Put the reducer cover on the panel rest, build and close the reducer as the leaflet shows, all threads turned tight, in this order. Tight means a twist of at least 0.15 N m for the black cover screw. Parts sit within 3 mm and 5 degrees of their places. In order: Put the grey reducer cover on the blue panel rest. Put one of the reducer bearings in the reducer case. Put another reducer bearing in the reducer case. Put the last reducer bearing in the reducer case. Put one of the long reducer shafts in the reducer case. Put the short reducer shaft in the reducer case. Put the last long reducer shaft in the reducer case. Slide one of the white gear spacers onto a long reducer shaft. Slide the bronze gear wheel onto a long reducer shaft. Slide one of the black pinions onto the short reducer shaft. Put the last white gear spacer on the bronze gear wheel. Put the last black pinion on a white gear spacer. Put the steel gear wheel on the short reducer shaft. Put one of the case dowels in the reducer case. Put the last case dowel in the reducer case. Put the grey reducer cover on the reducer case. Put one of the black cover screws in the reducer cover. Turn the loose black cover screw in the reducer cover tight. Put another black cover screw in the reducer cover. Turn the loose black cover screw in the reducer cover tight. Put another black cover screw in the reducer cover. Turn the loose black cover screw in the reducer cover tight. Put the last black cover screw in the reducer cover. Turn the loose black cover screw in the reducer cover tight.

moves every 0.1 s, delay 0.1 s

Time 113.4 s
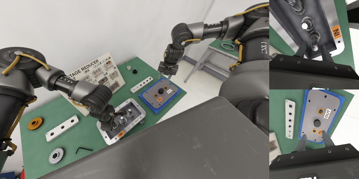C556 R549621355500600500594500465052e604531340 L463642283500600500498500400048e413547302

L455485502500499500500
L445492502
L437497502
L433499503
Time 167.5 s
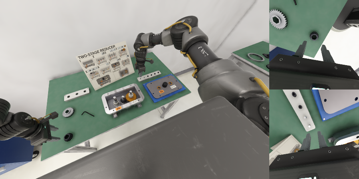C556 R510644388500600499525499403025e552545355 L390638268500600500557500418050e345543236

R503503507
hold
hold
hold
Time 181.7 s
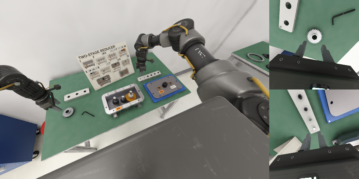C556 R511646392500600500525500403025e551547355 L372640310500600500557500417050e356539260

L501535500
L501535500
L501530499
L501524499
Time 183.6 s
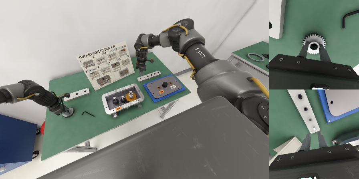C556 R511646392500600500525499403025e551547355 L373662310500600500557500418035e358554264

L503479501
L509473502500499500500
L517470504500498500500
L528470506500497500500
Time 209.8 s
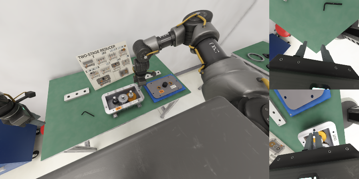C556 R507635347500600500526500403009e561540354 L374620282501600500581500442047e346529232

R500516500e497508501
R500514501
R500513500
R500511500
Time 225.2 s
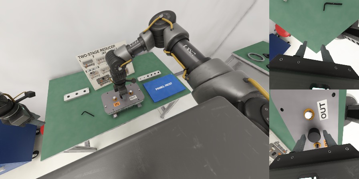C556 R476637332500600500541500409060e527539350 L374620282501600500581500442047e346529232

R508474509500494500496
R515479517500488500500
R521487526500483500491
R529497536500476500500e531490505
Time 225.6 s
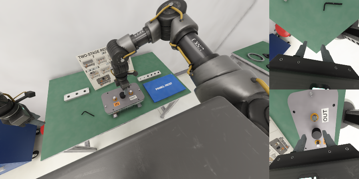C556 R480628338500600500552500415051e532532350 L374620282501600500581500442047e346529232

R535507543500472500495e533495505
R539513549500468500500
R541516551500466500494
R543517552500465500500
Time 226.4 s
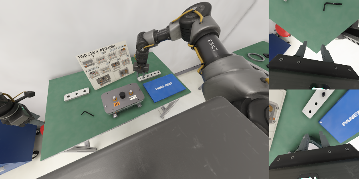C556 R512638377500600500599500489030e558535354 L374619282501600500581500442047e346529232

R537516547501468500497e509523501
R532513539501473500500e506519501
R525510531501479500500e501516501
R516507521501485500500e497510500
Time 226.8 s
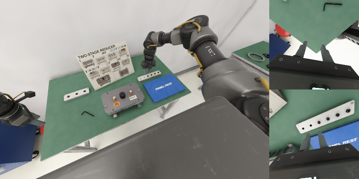C556 R526644395500600500595500530027e563544354 L374620281501600500581500442047e346529232

R510504513501490500500e498506500
R505502507
hold
R500500500
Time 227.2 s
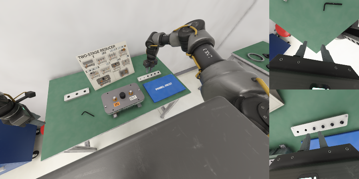C556 R531646400500600500591500541027e562548355 L374620282501600500581500442047e346529232

R499499499500500500500
hold
R500500500
hold
hold
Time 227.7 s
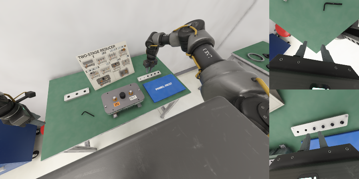C556 R530646400500600500591500541027e562548355 L374620282501600500581500442047e346529232

hold
hold
hold
R499500500
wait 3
R500505500
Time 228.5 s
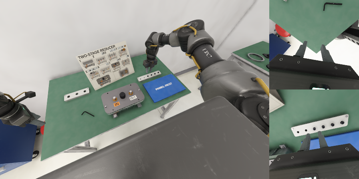C556 R530646400500600500591500541027e562548355 L374620282501600500581500442047e346529232

R500511500
R500518500
R500523500500499499500
R500525500
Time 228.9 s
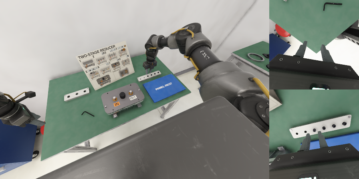C556 R530652400500600500591500541027e561551355 L374620282501600500581500442047e346529232

R500522500500500500500e495521499
R500515500
R500509499
R500504500
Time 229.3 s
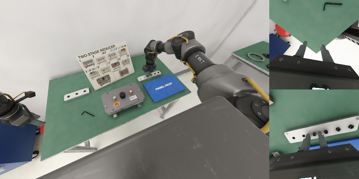C556 R530659400500600500591500542027e558558354 L374620282501600500581500442047e346529232

hold
hold
R500500500500500500473
hold
hold
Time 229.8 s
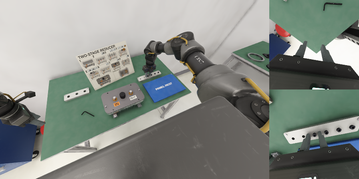C556 R530660400500600500591500542027e558559354 L374620282501600500581500442047e346529232

hold
hold
hold
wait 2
R500497500
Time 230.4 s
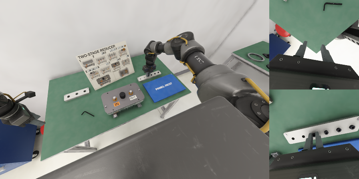C556 R530660400500600500591500542011e558559354 L374620282501600500581500442047e346529232

R500493500
R500486500
R499481499500498500500
R497477496500494500500
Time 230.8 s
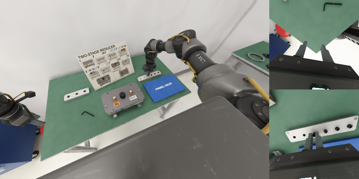C556 R530656400500600500591500542011e559557354 L374620282501600500581500442047e346529232

R494475494500490500500
R491476490500484500500
R488478487499477500500
R484483483499470500500
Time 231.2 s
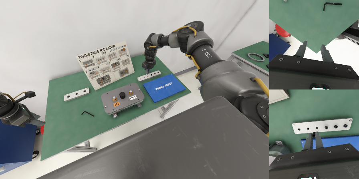C556 R528648398500600501584500554011e561549355 L374620282501600500581500442047e346529232

R480486480500466500500
R479488478500463500500
R478488477500461500500e496489499
R478489477499461500500e494490499
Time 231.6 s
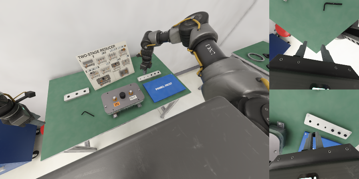C556 R519641389500600501545499590011e561542354 L374620282501600500581500442047e346529232

R479489478500462500500e492488499
R478488479500462500500
R478489477500461500500
R479490477499461500500
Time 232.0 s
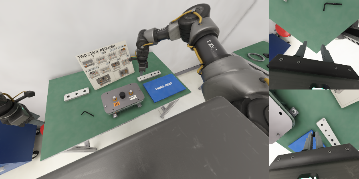C556 R510636380500600501491499600011e558536354 L374619282501600500581500442047e346528232

R479489477499461500500e487489498
R478489478499461500500e488494499
R478489478500462500500
R479490478500462500500
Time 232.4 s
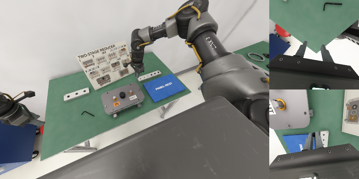C556 R501632371500600500439500580011e553532353 L374620282501600500581500442047e346529232

R479491478500463500500
R482495481500467500500
R484500484500472500500
R488504488500478500500
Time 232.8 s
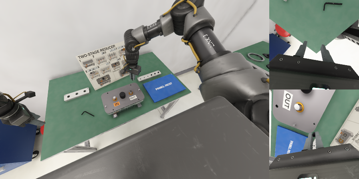C556 R493629362500600501409500541011e546528352 L374620282501600500581500442047e346529232

R492506491500485500500
R495507495499491500500
R498507497
hold
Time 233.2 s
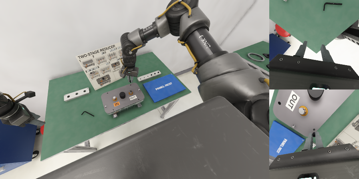C556 R490631359500600500402500522011e541528351 L374620282501600500581500442047e346529232

hold
R500500500
hold
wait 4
R501503500
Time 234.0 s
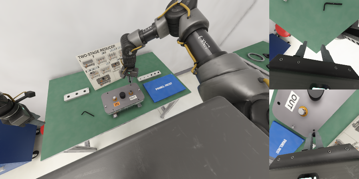C556 R490632359500600500402500522011e541529352 L374620282501600500581500442047e346529232

R501507500501500500500
R501511500
R501513499
R500514500
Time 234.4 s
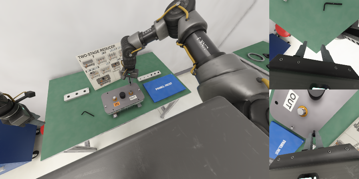C556 R490635359500600501402500522011e541531352 L374620282501600500581500442047e346529232

R500512500
R500509500
R500505500
hold
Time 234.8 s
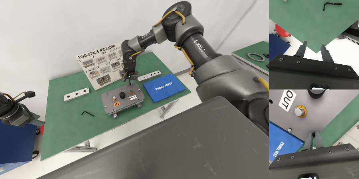C556 R490640359500600501402500522011e540534352 L374620282501600500581500442047e346529232

R500501500
hold
hold
R500501500500524500500
R500501500500548500500
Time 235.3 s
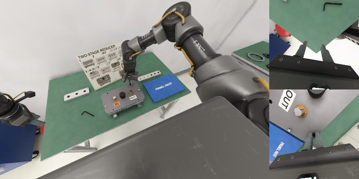C556 R490640359500600501403500524011e540534353 L374620282501600500581500442047e346529232

R500501500500560501500
R500501500500561501500e506511502
R500501500500561500500
R501501500500562500500
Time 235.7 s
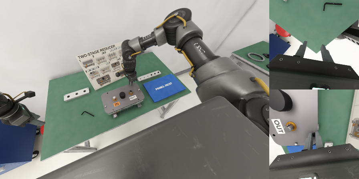C556 R490640359500600500452500588011e542539353 L374619282501600500581500442047e346529232

R501501500500562500500
R501501500500562500500
R501501500500562500500
R500501500500561500500e503509501
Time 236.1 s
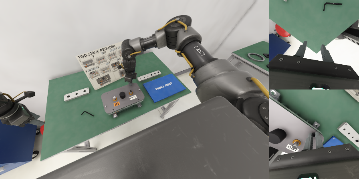C556 R490640359500600500536500593011e544544354 L374619282501600500581500442047e346529232

R500501499500562500500e500501500
R500501499500562500500
R500501499500561500500e500499500
R500501499500562500500
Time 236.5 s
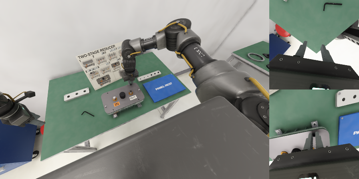C556 R490640359500600500595500532011e545546354 L374620282501600500581500442047e346529232

R500501499500561500500e501501501
R500501499499561500500e501500501
R500501499499560500500
R500501499500561500500e501500501
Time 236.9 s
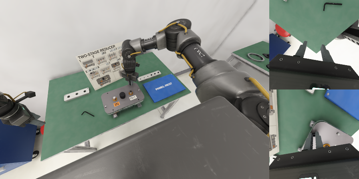C556 R490641359500600500586500449011e545547354 L374620282501600500581500442047e346529232

R500501499500561500500 L500500500
R500501499500560500500e500499500
R500501500499561500500e501500501
R500501500499562500500e501502501
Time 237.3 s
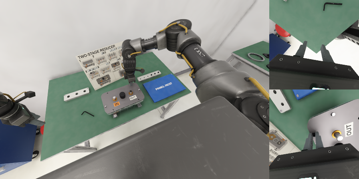C556 R490640359500600500517500401011e546547354 L374619282501600500581500442047e346528232

R500501500500561500500e500501500
R500501500500561500500
R500501500500562500500e502507500
R500501500500557500510
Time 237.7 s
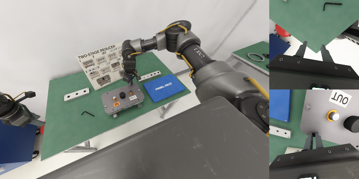C556 R490641359500600500435500424011e546548354 L374620281501600500581500442047e346529232

R500501500500537500507
hold
hold
R500500500500496501500
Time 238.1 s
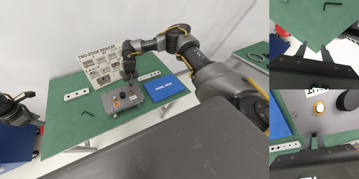C556 R490641359500600500409500458018e546550354 L374620281501600500581500442047e346529232

R500500500500476501500
R500500500500454500500e497489501
R500499499500441500500
R500499499500438500500
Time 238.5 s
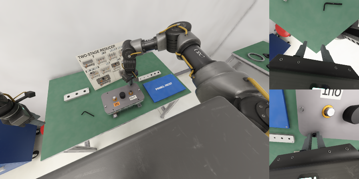C556 R490641359499600500434500425018e546549354 L374620281500600500581500442047e346529232

R500499500500438500500e495487499
R500499501500438500500
R500500500500439500500
R500500500500439500500e493486498
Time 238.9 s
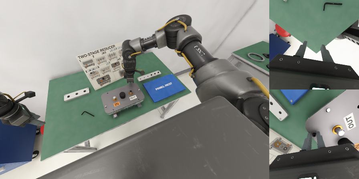C556 R490641359500600499516499401018e544543354 L374620281501600500581500442047e346529232

R500500500500438500500
R500499500500439500500
R500499499500438501500
R501499500500438501500e493486497
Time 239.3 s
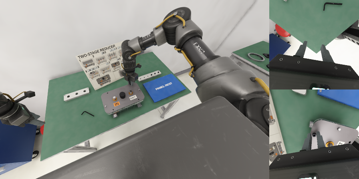C556 R490640359500600499586499449018e541538353 L374619282501600500581500442047e346529232

R501500500500439500500e495491498
R500500500500439500500
R500500499500439500500e502503501
R500499500500439500500
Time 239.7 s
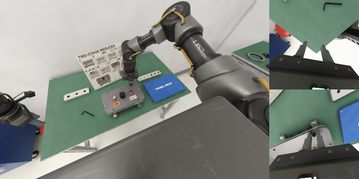C556 R490640359501600499594500533018e539534352 L374619281501600500581500442047e346529232

R501500500500439500500e503502501
R500500500500438500500
R500500500500438500500e501500500
R500499501500439500500
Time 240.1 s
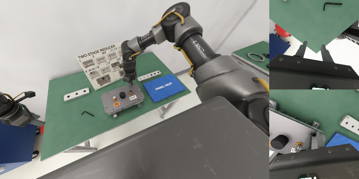C556 R490640359501600500535500593018e539535352 L374620281501600500581500442047e346529232

R501500500500438500500e503502501
R500499500500439500500
R501500500500438500500e503502501
R499500500500443500482
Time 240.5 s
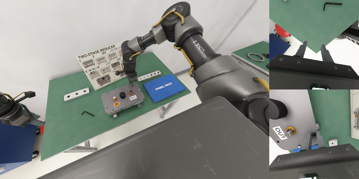C556 R490641359501600501451500587018e539535352 L374620281501600500581500442047e346529232

R500500500499463500500
hold
R500500500500497500500
R500500500500504500500
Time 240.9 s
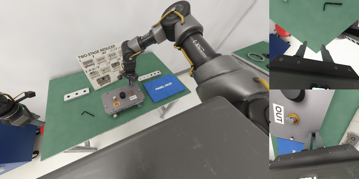C556 R490641359500600500419500558011e539534352 L374620281501600500581500442047e346529232

R500500500500524500500
R500500500500547500500
R501500500500559500500
R501500500500562500500
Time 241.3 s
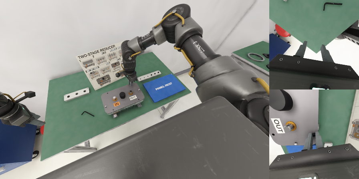C556 R490641359501600500450500587011e540536353 L374620281501600500581500442047e346529232

R501500500500561500500
R500500500501561500500
R500500500501562500500e503510501
R500500500500561500500
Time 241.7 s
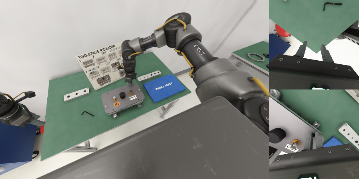C556 R490641359501600500535500594011e543542354 L374620281501600500581500442047e346529232

R500500500500561500500
R500500499500562500500
R500500499500561500500e503504501
R500500499500561500500e501500501
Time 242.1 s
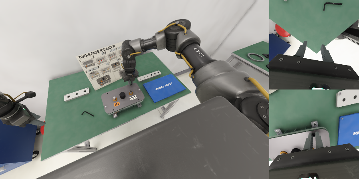C556 R490641359501600500590500544011e545547354 L374620281501600500581500442047e346529232

R500500499500561500500e500497500
R500500499500562500500e501500500
R500500499500562500500
R500500499500561500500e501501501
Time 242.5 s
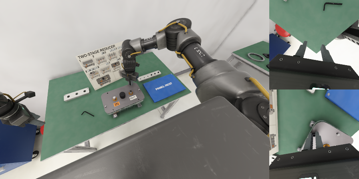C556 R490640359500600500587500450011e545546354 L374619281501600500581500442047e346528232

R500500500500562500500
R500500500500561500500e499497500 Le500499500
R500500500500561500500e500499500
R500500500500562500500e500499500
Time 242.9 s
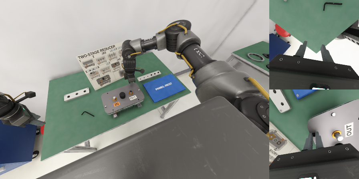C556 R490641359500600500517500401011e545547354 L374620282501600500581500442047e346529232

R500500500500561500500e501501501
R500500500500561501500
R500500500500561501500e501501500 Le500499500
R500500500500558500500e499499500
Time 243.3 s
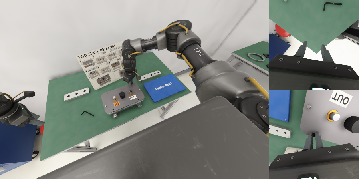C556 R490640359499600500435500424011e546547354 L374619281501600500581500442047e346528232

R500500500500537500500
R500500500500515500500
hold
hold
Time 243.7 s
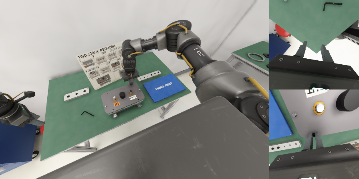C556 R490640359500600501409500458011e546548354 L374619281501600500581500442047e346528232

R500500500500500500510
R500500500500500500507
hold
hold
R500500500500496500500
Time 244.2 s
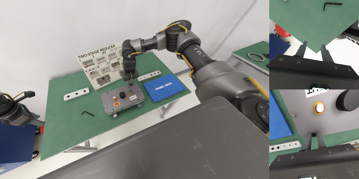C556 R490640359500600501409500459018e546548354 L374619281501600500581500442047e346528232

R500500500500476500500e498493500
R500500500500453500500
R500500499500441500500
R500500499500439500500e496487499
